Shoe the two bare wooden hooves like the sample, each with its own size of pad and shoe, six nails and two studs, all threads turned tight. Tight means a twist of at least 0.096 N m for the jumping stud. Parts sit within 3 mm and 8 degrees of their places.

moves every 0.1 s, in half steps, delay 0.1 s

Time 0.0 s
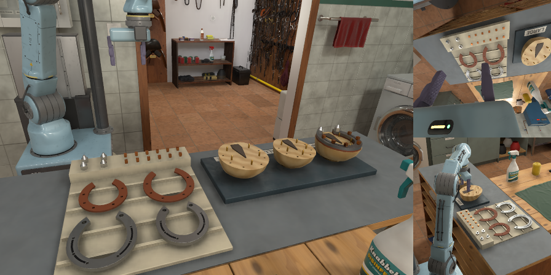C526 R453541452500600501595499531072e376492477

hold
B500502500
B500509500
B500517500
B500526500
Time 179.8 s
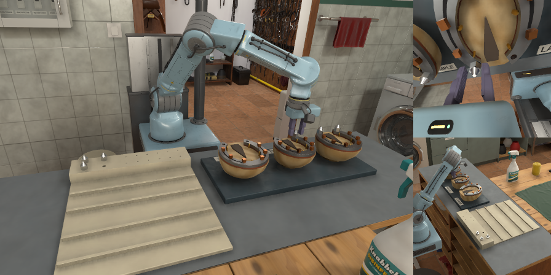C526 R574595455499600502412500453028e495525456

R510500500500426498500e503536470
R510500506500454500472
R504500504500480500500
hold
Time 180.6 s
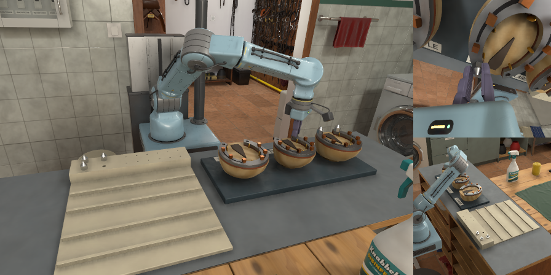C526 R576595455500600502444502417017e496530452

hold
R498504500500522500500
R496506502500548502500
R496510504500574502500e508468532
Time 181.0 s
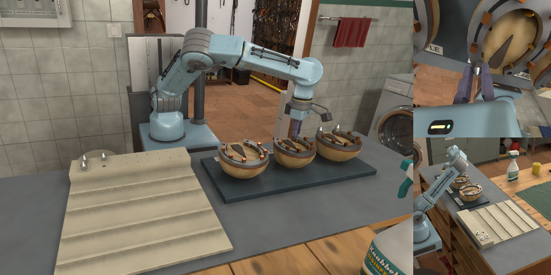C526 R576595455500600502430501428017e495529453

R496512506500596502500e517442561
R496512508498602504500e523444567
R498512508500602504500e518464551
R500512508500604502500e514482533
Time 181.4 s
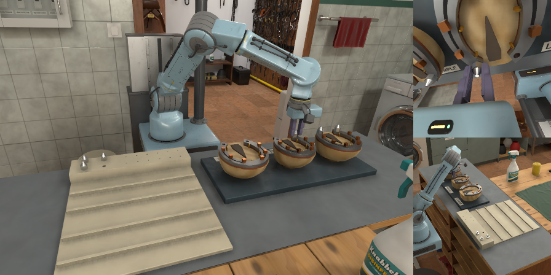C526 R575595456500600502400500494017e498518465

R502512508500604502500
R504512508500604504500
R506512508500606504500
R508512506500606504500
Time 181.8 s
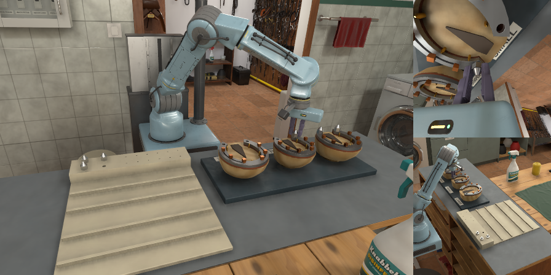C526 R575595458500600502426499567017e501515471

R508512504500606504500
R508512502500606502500
R508512502500608502500
R508512498500606504500
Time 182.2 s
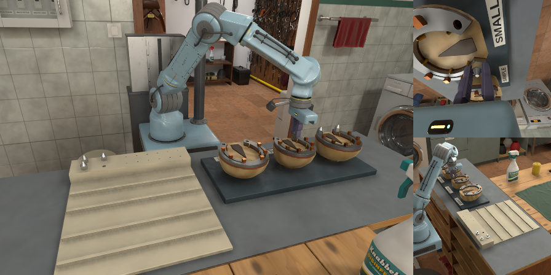C526 R577595459500600502497498600017e504513477

R508512496500608504500
R508512494500606502500
R506512494500606502500
R506512492500608502500e519504511
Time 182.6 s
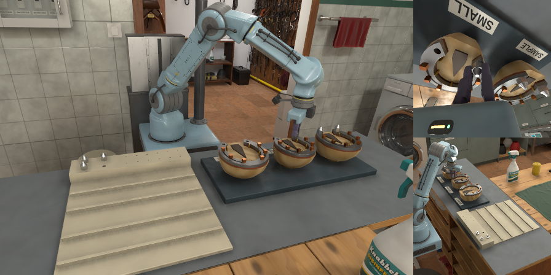C526 R578595459500600502570499572017e508512483

R504512490500608502500
R501512488500606502500
R499512488500608504500
R497512488500608504500
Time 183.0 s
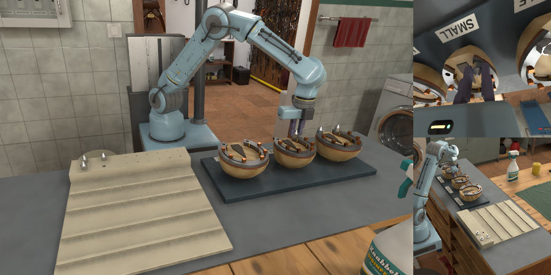C526 R579595457500600502600500499017e512512487

R495512488500610502500
R494512490500608502500
R492512492500604502500
R492512494500588502500
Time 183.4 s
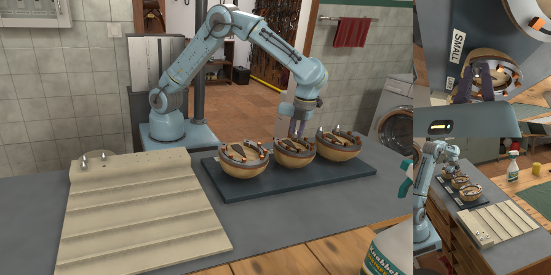C526 R579595455501600502568501427017e515511492

R492512496500566504500
R492512496500546504500
R494512498500530502500
R494512498500516502500
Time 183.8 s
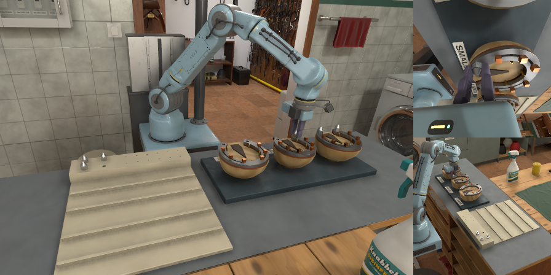C526 R578595455500600502537502407017e516511494

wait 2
R498512500500500502500
R500510500500498502500
R500506500
R500502500
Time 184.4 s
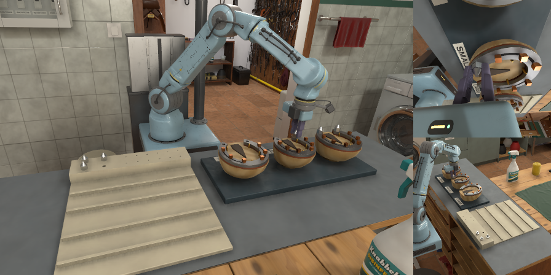C526 R578595455500600502537502407017e516512494

R500500500
R500500498500502500500
R500500498500504500500
hold
R500500500
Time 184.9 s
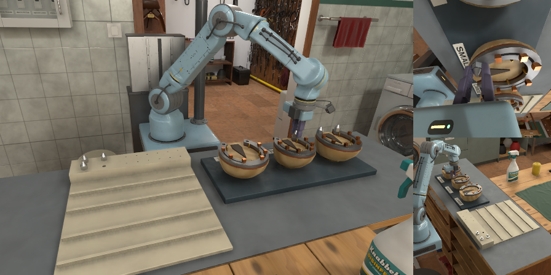C526 R578595455500600502535502406017e516512494

hold
hold
R500500500500502500510
R500500500500502500509
hold
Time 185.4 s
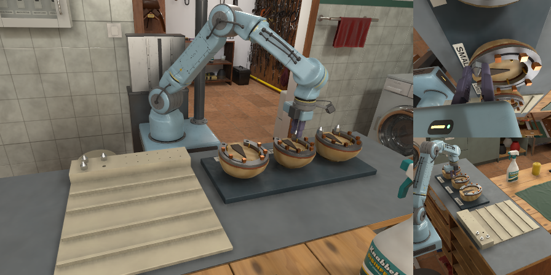C526 R578595455500600502535502406027e516512494

hold
R500500500
R502496498
R502486496
R500474496
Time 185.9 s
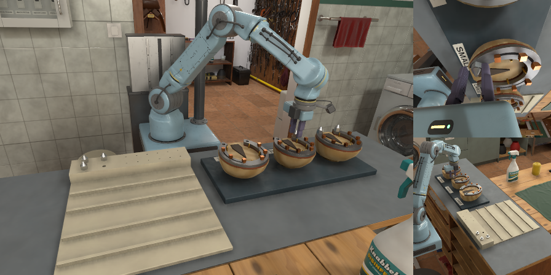C526 R579595454500600502534502406026e516512494

R492468498500498500500
R478470497500492500500
R452478494500486502500
R421488490500478500500
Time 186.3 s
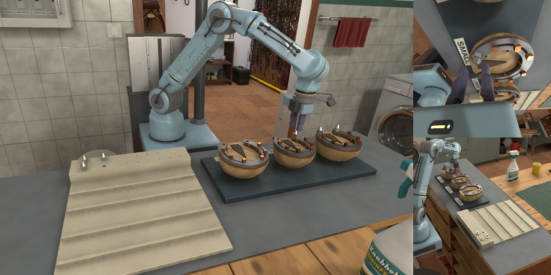C526 R575588454500600502538502408026e511508495

R401496489500472500500
R393500487500470500500
R395502489500470500500
R397504489500470500500
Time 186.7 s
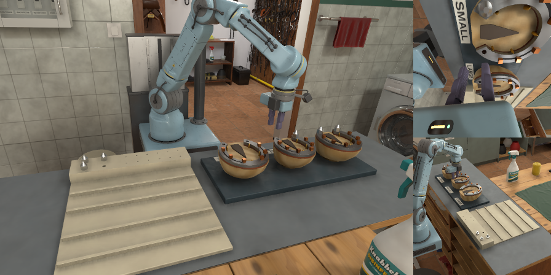C526 R554588451500600501557501418026e496500497

R397506489500470502500
R397508487500470502500
R399508489500470500500
R395508489500470500500
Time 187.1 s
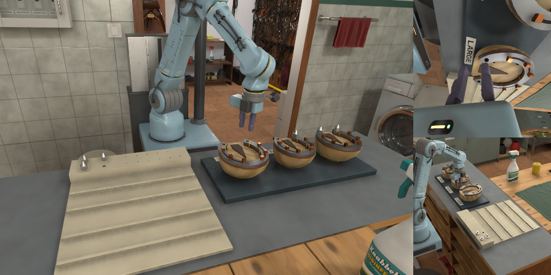C526 R531589448500600501574501433026e484495499

R395508487500472502500
R399510487500472502500
R401510489500472500500
R399510489500470500500
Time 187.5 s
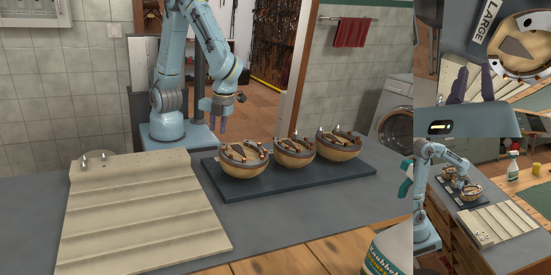C526 R508591445500600501587501451026e474492502

R399512489500470500500
R397514489500470502500
R397512489500470502500
R399512489500470500500
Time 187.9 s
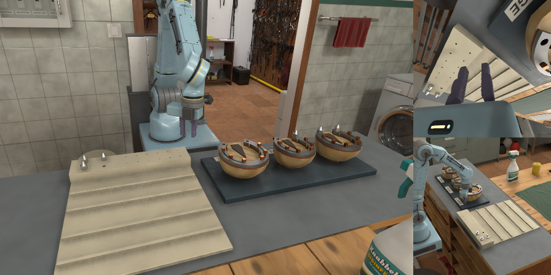C526 R486594443500600500596501472026e468491502

R399512489500470500500
R395514489500470500500
R395514487500470500500
R399512489500472502500
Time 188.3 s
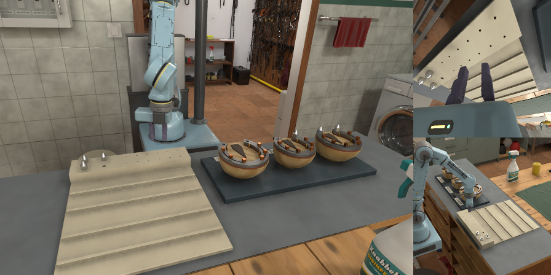C526 R463597440500600500600500495026e462492499

R397514489500470502500
R399514489500470500500
R397512487500470500500
R401512489500472500500
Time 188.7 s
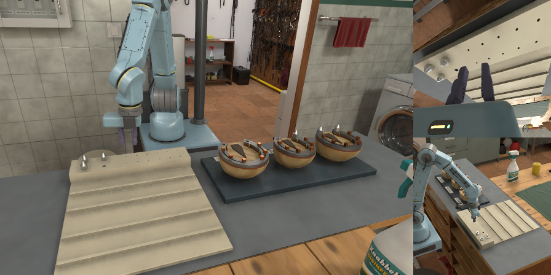C526 R441600437500600500599500517026e455494493

R424514492500478500500
R458514496500486500500
R484512499
R494508498
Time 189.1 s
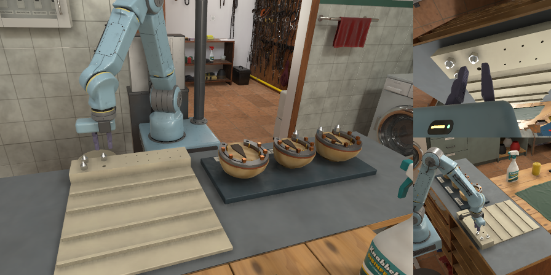C526 R427603435501600500595499531026e450496488

hold
R500502500
hold
hold
hold
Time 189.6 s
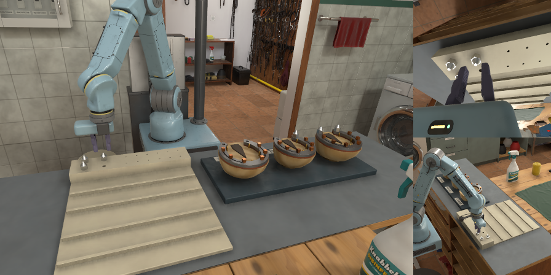C526 R426604435500600500595500531026e450496488

hold
R500516500
R500532500
R500532500
R500522500500500500474
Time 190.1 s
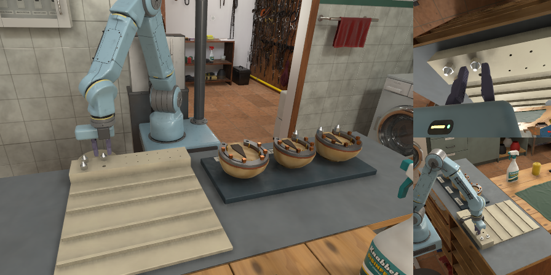C526 R426609435500600500595500531026e449498484

R496512498
R494504498
hold
hold
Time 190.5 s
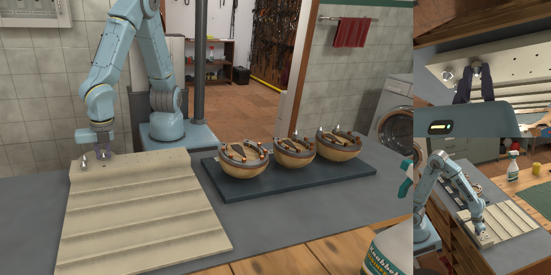C526 R426610435500600500595500531017e449498483

hold
R500472500
R506448500500498500500
R530444505500492500500
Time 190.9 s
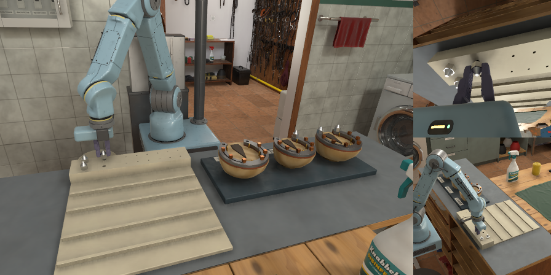C526 R426604435500600500595500532017e450496487

R558458507500484500500
R585470510500476500500
R601480511500470500500
R607486513500470500500
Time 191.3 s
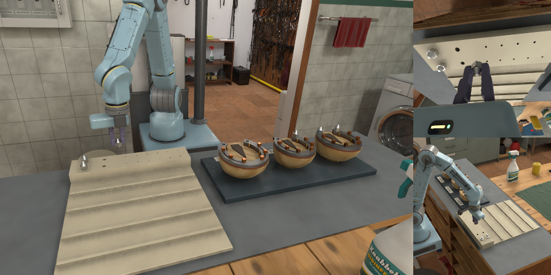C526 R443597437500600500588500547017e456493496

R607488513500470500500
R607486513500470500500
R607486513502468498500
R607486513500468498500
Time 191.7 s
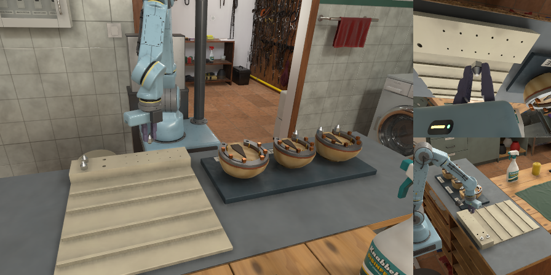C526 R467594440500600500574500567017e462491502

R605488513500470500500
R609486513500470500500
R611486513500470498500
R607488513500470498500
